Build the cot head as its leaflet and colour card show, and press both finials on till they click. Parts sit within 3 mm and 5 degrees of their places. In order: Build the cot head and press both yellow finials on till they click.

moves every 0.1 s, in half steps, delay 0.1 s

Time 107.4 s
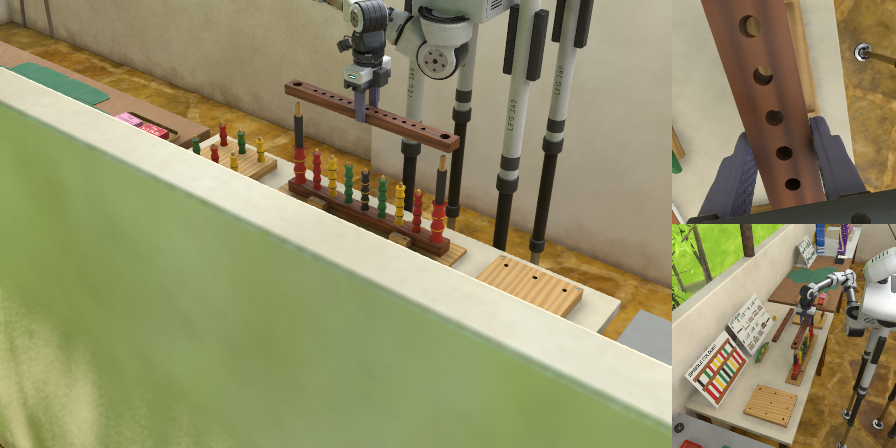C534 R518708669500600500563500578038e489657754

R500516500e489524495
R500534500e478546491
R500548500e477548493
R500550500
R501544502
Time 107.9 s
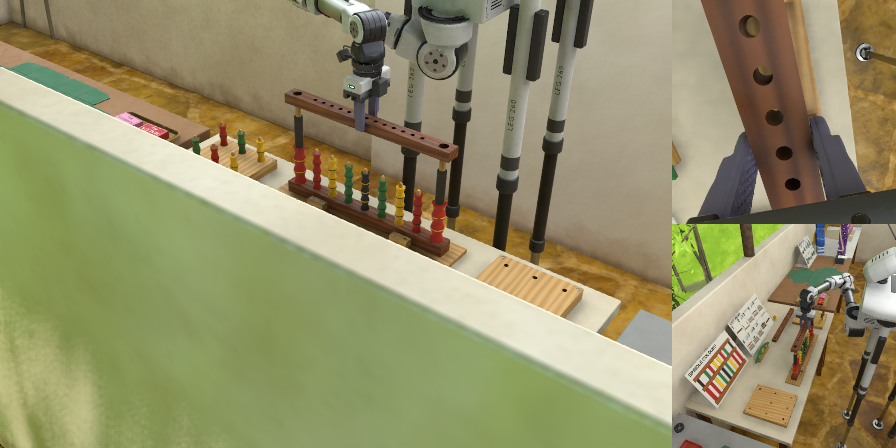C534 R518715669500600500563500578038e486664753

R502532500
R500516500
hold
hold
hold
R500502500
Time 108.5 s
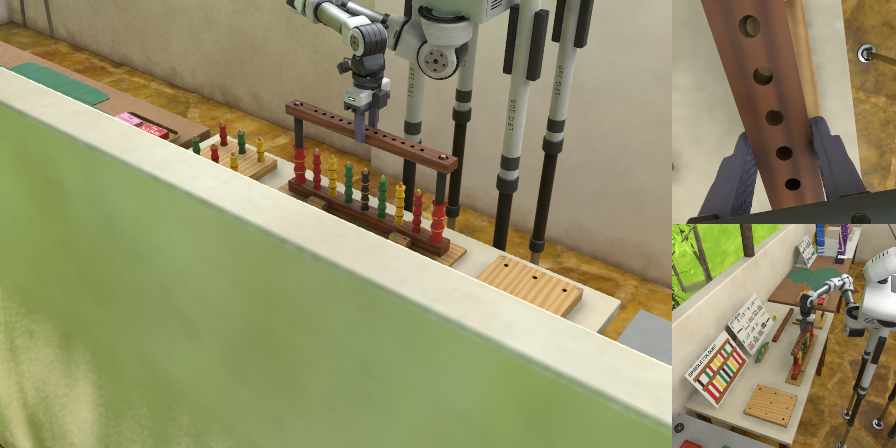C534 R518721670500600500563500578038e484667753

R500506500
R500510500
R500508500
R500510500
R500512500
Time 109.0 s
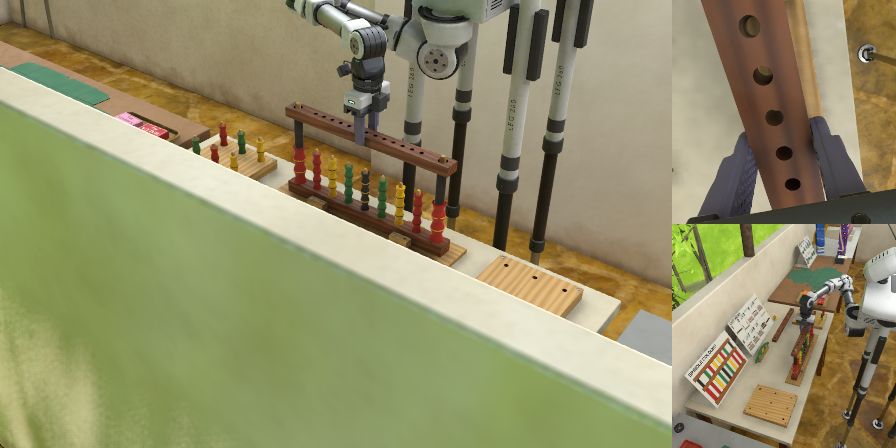C534 R518723669500600500563500578038e484668753

R500526500
R500542500
R501562502
R500570500
R500558500
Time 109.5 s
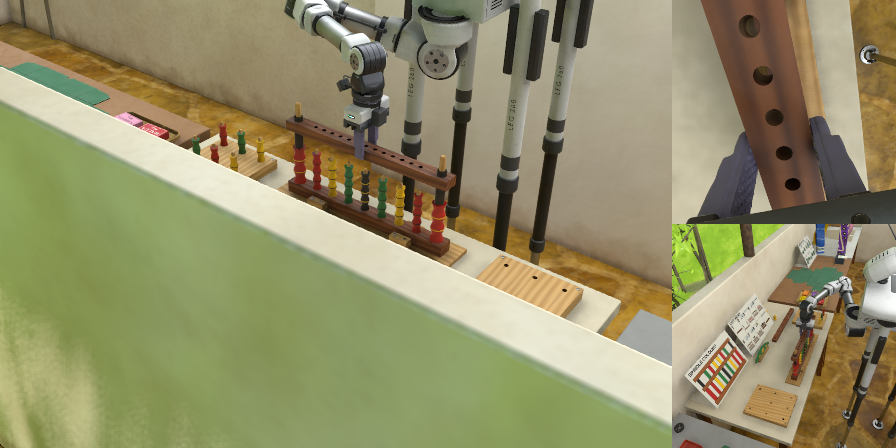C534 R518734670500600500563500578038e483671752

R500536500
R500520500
R500514500
R500514500
R500514502
